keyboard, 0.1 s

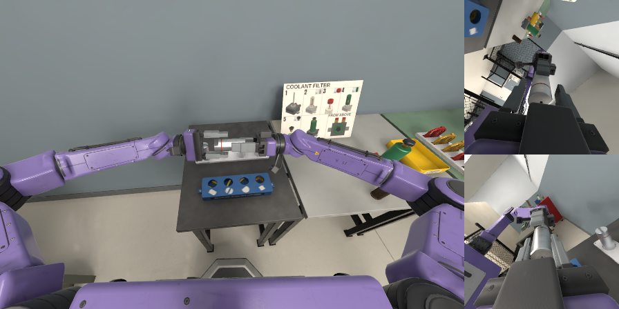R 9 370 346, -100 1 -2, -1 47 88, 37. L -25 369 345, 100 -1 2, -1 -90 44, 60. Camera 638, 0 77 63, 100 0 0

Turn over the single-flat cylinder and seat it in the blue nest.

R> r2 k1 e1 l1 x10 L> a7
